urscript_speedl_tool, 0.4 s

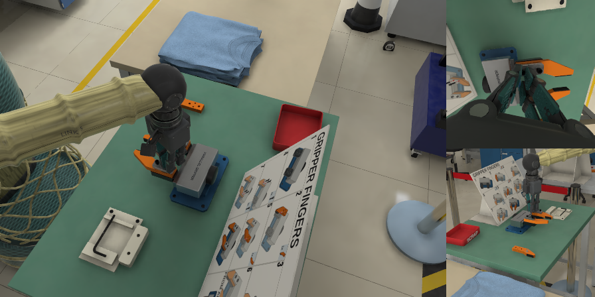R -103 687 464, -2 100 0, -72 -1 69, 8. Camera 787, 2 81 59, 100 -2 0

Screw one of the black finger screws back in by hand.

speedl(in_tool([0.011, -0.026, 0.001, 0.01, -0.01, 2.04]), a=5)
rq_move(254)
